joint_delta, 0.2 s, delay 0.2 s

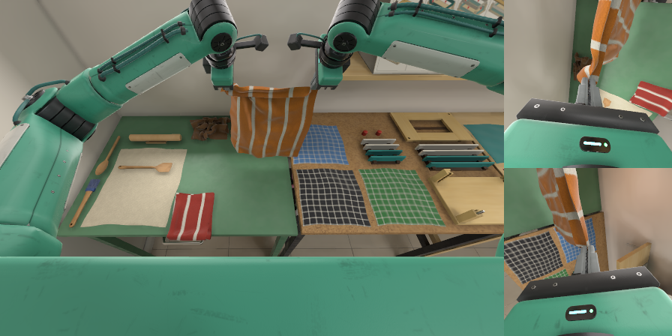R joints 100 43 -90 110 72 -83 -22, 642 -181 1189, 49 0 -87, 87 -1 49, 2. L joints 81 25 -66 104 57 -103 -22, 642 68 1186, 48 0 -87, -87 0 -48, 3. Torso joints 727. Base. Head 0 55. Camera 129 -1 1506, 57 0 -82, 0 -100 0

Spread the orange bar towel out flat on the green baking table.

R496474500468496503495501 L498512502484498515476501 B500500500
